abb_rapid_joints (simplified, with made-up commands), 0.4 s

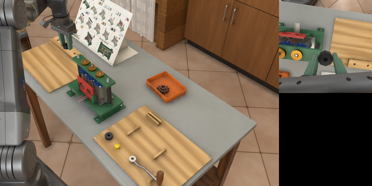R joints -42 43 58 0 79 -144, 549 355 243, 0 0 -100, -10 99 0, 34. Torso joints 443. Base. Camera -76 -620 994, 55 48 -68, 66 -75 1
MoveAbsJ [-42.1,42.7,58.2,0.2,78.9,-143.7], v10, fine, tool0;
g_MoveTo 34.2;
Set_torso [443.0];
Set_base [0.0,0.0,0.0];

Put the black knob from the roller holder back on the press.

MoveAbsJ [-37.8,44.1,60.0,0.0,76.0,-167.0], v150, fine, tool0;
g_MoveTo 0.0;
Set_base [-0.1,0.0,0.0];
